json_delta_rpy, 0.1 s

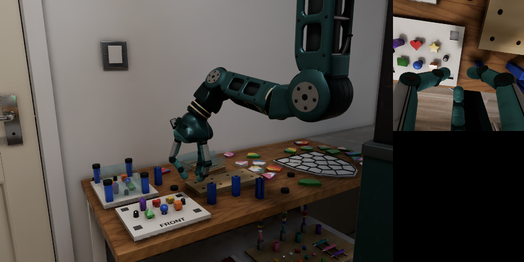R 368 59 97, 1 1 -100, -52 -85 -1, 32, tips 0 -24 152, 21 12 153, -21 12 152. Base. Camera -234 516 381, 77 -60 -22, -62 -78 -3

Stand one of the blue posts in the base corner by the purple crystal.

{"arm": {"position": {"x": -10.1, "y": -25.0, "z": 1.5}, "rotation": {"roll": 0.1, "pitch": -0.1, "yaw": -4.5}}}
